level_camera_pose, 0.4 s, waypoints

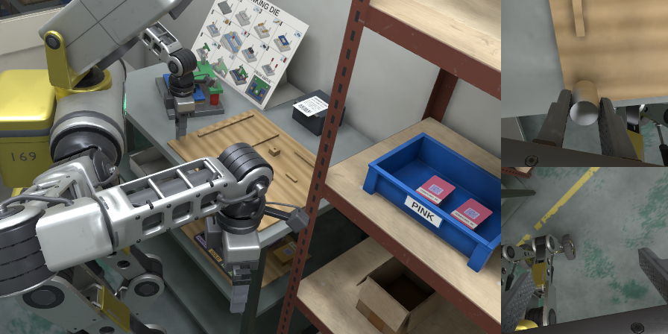R 35 669 532, 0 100 0, 16 0 -99, 110. L -111 919 1234, -1 100 1, 33 1 -94, 29. Base. Camera 985, 6 65 76, 100 -10 0
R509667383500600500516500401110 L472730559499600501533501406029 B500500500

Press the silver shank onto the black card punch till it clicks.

L472710570499600501533501406000
